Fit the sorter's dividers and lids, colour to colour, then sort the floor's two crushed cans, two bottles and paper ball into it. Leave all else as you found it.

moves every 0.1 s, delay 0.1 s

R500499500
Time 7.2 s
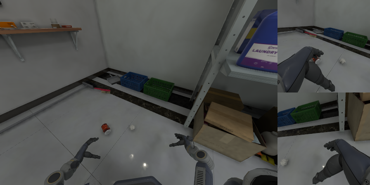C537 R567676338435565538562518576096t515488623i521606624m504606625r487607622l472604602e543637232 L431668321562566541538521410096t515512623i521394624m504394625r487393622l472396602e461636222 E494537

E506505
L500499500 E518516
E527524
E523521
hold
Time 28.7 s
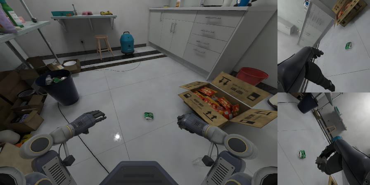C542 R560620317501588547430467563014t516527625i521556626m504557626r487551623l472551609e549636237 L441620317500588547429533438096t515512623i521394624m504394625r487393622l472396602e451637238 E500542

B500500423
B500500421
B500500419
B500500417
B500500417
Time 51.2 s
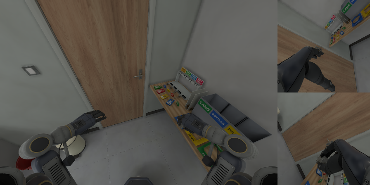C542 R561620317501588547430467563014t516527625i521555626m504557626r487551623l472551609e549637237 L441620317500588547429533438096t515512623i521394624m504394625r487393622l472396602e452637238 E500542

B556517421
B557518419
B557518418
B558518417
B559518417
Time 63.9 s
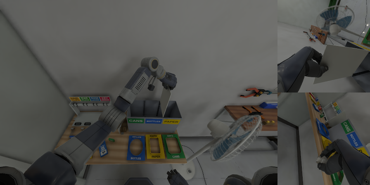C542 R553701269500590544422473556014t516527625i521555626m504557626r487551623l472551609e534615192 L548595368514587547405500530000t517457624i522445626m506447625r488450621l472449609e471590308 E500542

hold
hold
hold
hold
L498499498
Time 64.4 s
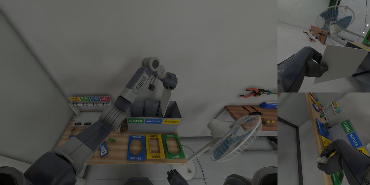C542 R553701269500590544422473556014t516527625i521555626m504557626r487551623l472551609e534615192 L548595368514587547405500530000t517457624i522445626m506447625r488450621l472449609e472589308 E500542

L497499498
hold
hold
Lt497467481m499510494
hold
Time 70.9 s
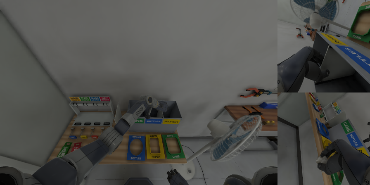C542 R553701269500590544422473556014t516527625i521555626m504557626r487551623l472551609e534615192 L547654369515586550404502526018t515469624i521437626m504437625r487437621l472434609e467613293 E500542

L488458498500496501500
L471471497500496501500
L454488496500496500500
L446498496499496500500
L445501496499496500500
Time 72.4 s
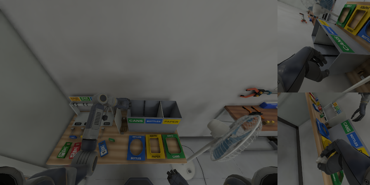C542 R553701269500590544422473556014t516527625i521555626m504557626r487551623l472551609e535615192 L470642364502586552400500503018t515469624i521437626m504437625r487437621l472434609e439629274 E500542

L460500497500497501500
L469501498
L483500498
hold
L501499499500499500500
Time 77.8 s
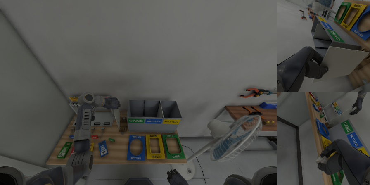C542 R553701269500590544422473556014t516527625i521555626m504557626r487551623l472551609e535615192 L456636363501586551400500502000t516460623i521447625m505448624r488450621l472450609e435628275 E500542

L500448499500504500500
L500447499500504500500
L501447499499504500500
L504448499499504500500e489470528
L508451500500505500500e481468524
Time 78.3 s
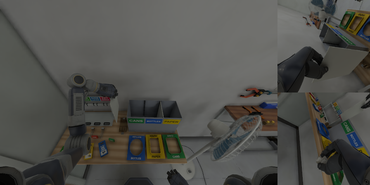C542 R553701269500590544422473556014t516527625i521555626m504557626r487551623l472551609e535615192 L457605363505586551401500510000t516460623i521447625m505448624r488451621l472450609e429612294 E500542

L523465501500505500500e482472517
L539481503500505500500e493480513
L549493504500505500500e509489512
L552500504500504499500i498522489m500507497e519495511
L553503504500504499500
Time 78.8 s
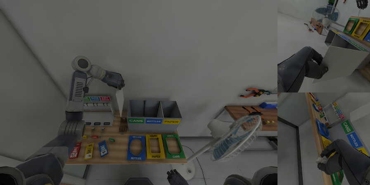C542 R553701269500590544422473556014t516527625i521555626m504557626r487551623l472551609e535615192 L475592365510587549402500520000t516459623i521447625m505448624r488451621l472451609e429602302 E500542

L551503504500504500500
L547502503500504500500
L541501503501503500500
L533501502501503499500
L526501501
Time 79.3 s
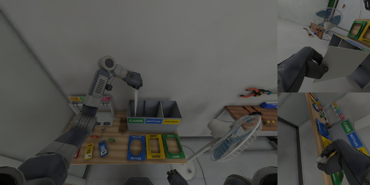C542 R553701269500590544422473556014t516527625i521555626m504557626r487551623l472551609e534615192 L499594367512587548403499526000t516459623i522447626m505448625r488451621l472451609e438599306 E500542

L521501501500502500500t502467482
L517500500
L512500500
L509500499501501500500
L508499499
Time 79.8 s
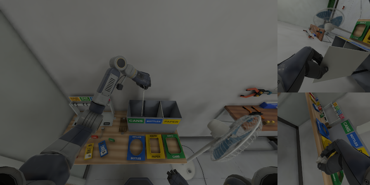C542 R553701269500590544422473556014t516527625i521555626m504557626r487551623l472551609e534615192 L510595368514587548404500529000t516460623i522447626m505448625r488451621l472450609e444597308 E500542

L506499499
L503499499
hold
hold
hold
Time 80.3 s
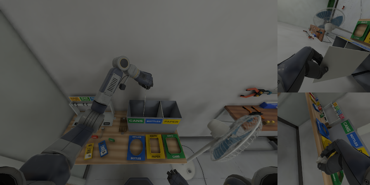C542 R553701269500590544422473556014t516527625i521555626m504557626r487551623l472551609e534615192 L513595369514587548404499529000t516460623i522447626m505448625r488451621l472451609e446597308 E500542

hold
hold
L499499498
hold
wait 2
L500501500499497499500
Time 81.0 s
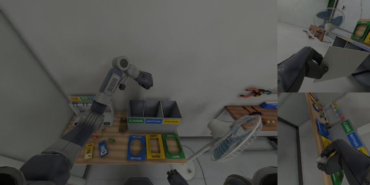C542 R553701269500590544422473556014t516527625i521555626m504557626r487551623l472551609e534615192 L513595369514587548404500529000t516460623i522447626m505448625r488451621l472451609e446597308 E500542

L501504502499493498500
L501505501499493498500
L500505500499496499500
L500505499500498500500
L500505499
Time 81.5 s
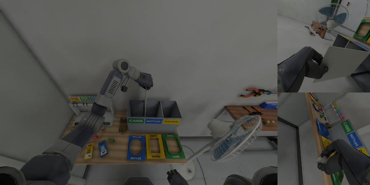C542 R553701269500590544422473556014t516527625i521555626m504557626r487551623l472551609e534615192 L513597370512587547402502521000t516460623i522447626m505448625r488451621l472451609e446599307 E500542

L500505499
L499505499
L499503498
Lt501467482i497523488
hold
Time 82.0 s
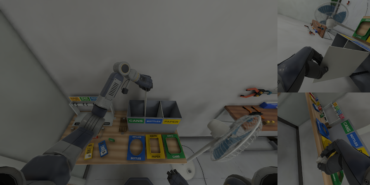C542 R553701269500590544422473556014t516527625i521555626m504557626r487551623l472551609e534615192 L513600370512587548402502520000t516460623i522447626m505448625r488451621l472451609e446601306 E500542

hold
L500506499
L500514499
L500523499
L500529499
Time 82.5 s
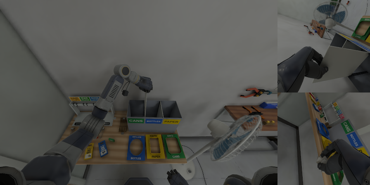C542 R553701269500590544422473556014t516527625i521555626m504557626r487551623l472551609e534615192 L513604370512587548402502521000t516460623i521447626m505448625r488451621l472451609e446603305 E500542

L500536498
L500540498
L500542499
L499542499
L499542499
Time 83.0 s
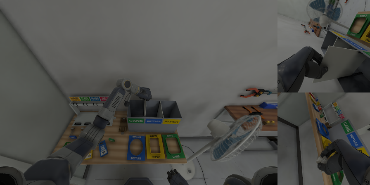C542 R553701269500590544422473556014t516527625i521555626m504557626r487551623l472551609e534615192 L513626370512587548402502521000t516460623i521447626m505448625r488450621l472450609e445612297 E500542

L500541499
L500539498
L500535498501500500500
L500528498
L500522499
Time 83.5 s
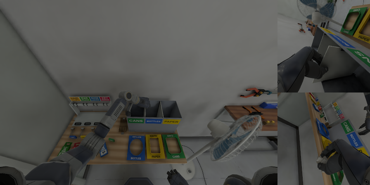C542 R553701269500590544422473556014t516527625i521555626m504557626r487551623l472551609e534615192 L513649370512587548402502520000t516460623i521447626m505448625r488450621l472451609e445620289 E500542

L500517499
L499513499
L499510499
L500507499
hold
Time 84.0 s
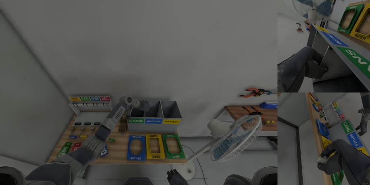C542 R553701269500590544422473556014t516527625i521555626m504557626r487551623l472551609e534615192 L513657370512587548402502520000t516460623i521447626m505448625r488450621l472451609e446621288 E500542

L500501499
L500501499
hold
Lt501471486i498519491r501505498
Lt501477489i498514493m499504497
Lt498502502i501484502m499484503r500494501l499497501
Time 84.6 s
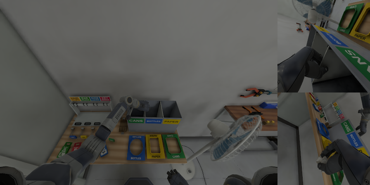C542 R553701269500590544422473556014t516527625i521555626m504557626r487551623l472551609e535615192 L513657370512587548402502520000t516460623i520447625m505448625r488451621l472451609e446621288 E500542

Lt499539502i502450497m498451500r496467503l492481503
Lt501567490i502428485m499433491r496439496l492455497
Lt500565485i500440480m500439481r500432485l496437482
L500499499t500543481r502453483l502448477
Lt499519487i500489492r504478488l506469478
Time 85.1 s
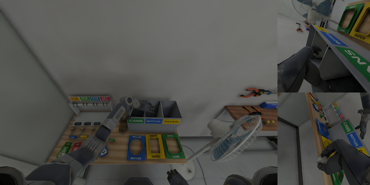C542 R553701269500590544422473556014t516527625i521555626m504557626r487551623l472551609e534615192 L513657370512587548402502521096t515524616i521376612m503378615r485385615l464396602e446621287 E500542

Lm501495496r502492494l503488488
L499498499t501500500i500502502m500502502r501502502l505502502
L499489499500499500500t500496504i500505504m500506505r500505504e496497504
L499478499t500495505i500505505m500507507r500505504
L499465497499499500500t500495504i500505504m500505504r500504503
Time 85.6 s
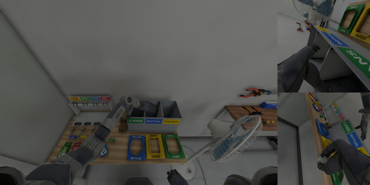C542 R553701269500590544422473556014t516527625i521555626m504557626r487551623l472551609e534615192 L513654370511587548402502520096t515533610i521374610m504374612r488376610l471382592e445621288 E500542

L499457493499498500500t500496503i500505504m500505504
L495464478499498501500i500505503r500502502
L491479459499498501500t500498501
L489491448499498500500t501500500i500501500
L488497446499498500500t500496502i500503502m500502501
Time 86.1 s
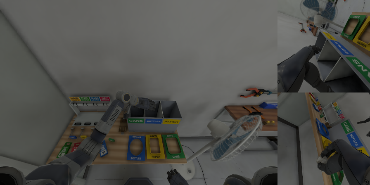C542 R553701269500590544422473556014t516527625i521555626m504557626r487551623l472551609e534615192 L510638357509587548401501516096t515527614i521380615m504380617r488380613l472383592e442623285 E500542

L488500446499498500500t500499500i500499499m501500500
L489501446499498501500t500495503i500501501m500501501
L489504446498498501500t500501500i500499500m500499499
L489509447498498501500t500501500
L489521454499498501500
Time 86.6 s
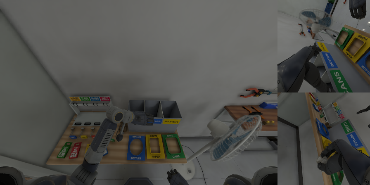C542 R553701269500590544422473556014t516527625i521555626m504557626r487551623l472551609e534615192 L504638329507588547401502512096t515525616i521381616m504381617r488380613l472383592e441634261 E500542

L489534463499497501500
L491545476498497501500
L492551488
L493554496499498500500
L494554499499498500500
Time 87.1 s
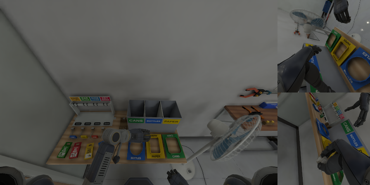C542 R553701270500590544422473556014t516527625i521555626m504557626r487551623l472551609e534615193 L498661315504589545400501508096t515526615i521381616m504380617r488380613l472383592e449636230 E500542

L495552500499498501500
L495550500500498501500
L495543499500498500500
L496534499
L498520500
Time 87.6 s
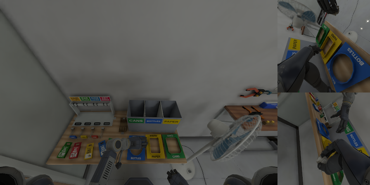C542 R553701269500590544422473556014t516527625i521555626m504557626r487551623l472551609e534615192 L496687315502590544400500504096t515526615i521381616m504380617r488380613l472383592e451634223 E500542

L499507500
hold
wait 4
L501500500
hold
hold
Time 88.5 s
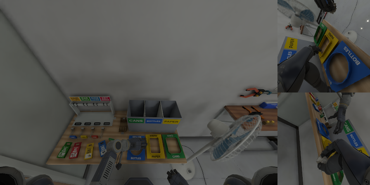C542 R553701269500590544422473556014t516527625i521555626m504557626r487551623l472551609e534615192 L495691315502590544400500504096t515526615i521381616m504380617r488380613l472383592e451634223 E500542

L499508501
L499517503500499500500
L499521503
L500520501
L500518500
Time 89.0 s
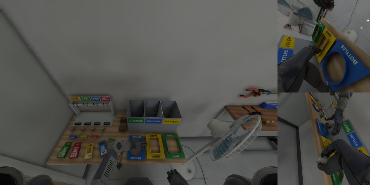C542 R553701269500590544422473556014t516527625i521555626m504557626r487551623l472551609e534615192 L495697316501590544400500503096t515526615i521381616m504380617r488380613l472383592e451635225 E500542

L500515500
L500512499
L500509499
L500505500
hold
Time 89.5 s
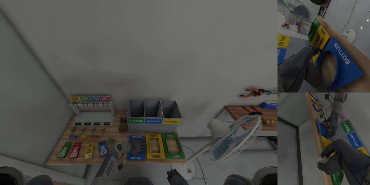C542 R553701269500590544422473556014t516527625i521555626m504557626r487551623l472551609e534615192 L495705316501590544400500503096t515526615i521381616m504380617r488380613l472383592e450635227 E500542

hold
Lt500498502i500504503m500504503r500505503l500504504
Lt500495503i500505504r500505504l500505504
L499500499i500506504m500504504r500505503l500505504
Li500507504m500505503r500505503l500505504
